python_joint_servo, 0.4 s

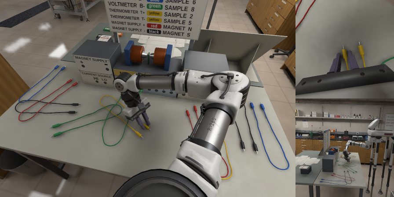R joints 29 94 -105 113 100 -102 -155, 586 100 17, -25 -43 -86, -86 52 -1, 22. Torso joints 608. Base. Head 12 49. Camera 247 16 596, 65 14 -75, 21 -98 0
arm.servo_j([0.506, 1.648, -1.830, 1.979, 1.752, -1.786, -2.705])
arm.gripper.move(0.022)
torso.move(0.608)
base.move(0.000, 0.000, 0.000)
head.move(0.209, 0.849)

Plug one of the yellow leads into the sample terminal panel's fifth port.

arm.servo_j([0.502, 1.672, -1.839, 1.981, 1.769, -1.768, -2.709])
arm.gripper.move(0.000)
torso.move(0.604)
head.move(0.211, 0.847)
